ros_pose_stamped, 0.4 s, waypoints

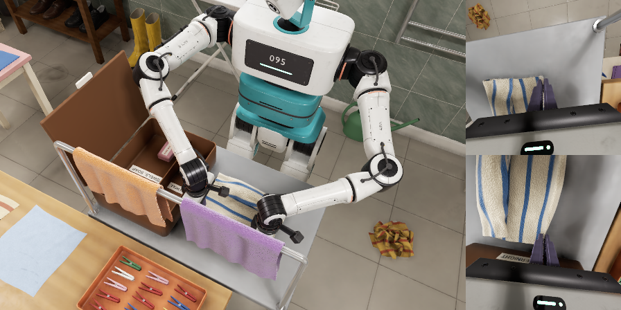R 492 -73 28, -9 0 -100, 100 -1 -9, 4. L 505 155 28, -8 0 -100, 100 -1 -8, 4. Base. Camera 967 229 1066, -56 -24 -79, -44 90 4
right_pose: {position: {x: 0.4925, y: -0.0733, z: 0.0278}, orientation: {x: -0.710, y: -0.703, z: 0.033, w: 0.031}}
right_gripper: {position: 0.0041}
left_pose: {position: {x: 0.5048, y: 0.1545, z: 0.0277}, orientation: {x: -0.709, y: -0.704, z: 0.028, w: 0.031}}
left_gripper: {position: 0.0042}
base: {forward: 0.0000, left: 0.0000, turn_left: 0.000}

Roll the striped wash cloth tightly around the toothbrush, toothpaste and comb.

right_pose: {position: {x: 0.4670, y: -0.0737, z: 0.0761}, orientation: {x: -0.710, y: -0.703, z: 0.029, w: 0.026}}
right_gripper: {position: 0.0000}
left_pose: {position: {x: 0.4796, y: 0.1558, z: 0.0756}, orientation: {x: -0.709, y: -0.705, z: 0.026, w: 0.030}}
left_gripper: {position: 0.0000}
base: {forward: -0.0001, left: 0.0000, turn_left: 0.000}
